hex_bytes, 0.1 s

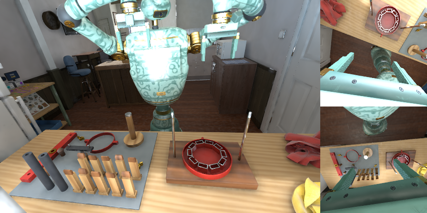R -114 48 682, 0 100 0, 100 0 0, 110. L 230 116 621, 0 100 0, -100 0 0, 110. Base. Camera 543, -4 47 88, 100 9 0

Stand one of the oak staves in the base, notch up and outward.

80080080080080080000080080080080080080000081B7FB8CB
